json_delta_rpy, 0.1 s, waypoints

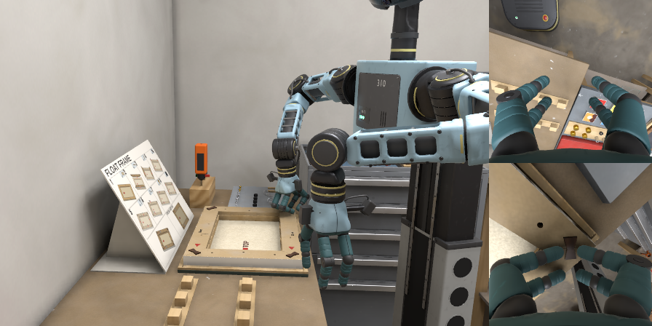R 221 -295 16, -15 -2 -99, -88 -46 14, 15, tips 19 -15 108, 19 16 110, -19 15 109, -19 -15 108. L 391 336 137, 0 0 -100, 0 100 0, 59, tips 18 38 131, 19 -38 131, -19 -38 131, -19 38 131. Base. Camera 716 1031 503, -24 -95 -22, -97 24 1

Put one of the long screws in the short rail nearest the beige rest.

{"right": {"position": {"x": 17.1, "y": -18.2, "z": 61.9}, "rotation": {"roll": 0.6, "pitch": -4.1, "yaw": -11.0}, "grip": 0.16, "thumb": {"thumb_x": 0.0, "thumb_y": -2.1, "thumb_z": 1.2}, "index": {"index_x": 0.0, "index_y": -0.1, "index_z": -0.1}, "middle": {"middle_x": 0.0, "middle_y": 1.3, "middle_z": 0.1}, "ring": {"ring_x": 0.0, "ring_y": -1.3, "ring_z": 0.1}}, "left": {"position": {"x": 0.1, "y": -0.3, "z": -0.1}, "rotation": {"roll": -0.2, "pitch": -0.2, "yaw": -0.7}, "index": {"index_x": 0.0, "index_y": -0.7, "index_z": 0.0}, "middle": {"middle_x": 0.0, "middle_y": -0.3, "middle_z": 0.0}, "ring": {"ring_x": 0.0, "ring_y": 0.3, "ring_z": 0.0}}, "base": {"forward": -0.1, "left": 0.4, "turn_left": 0.0}}
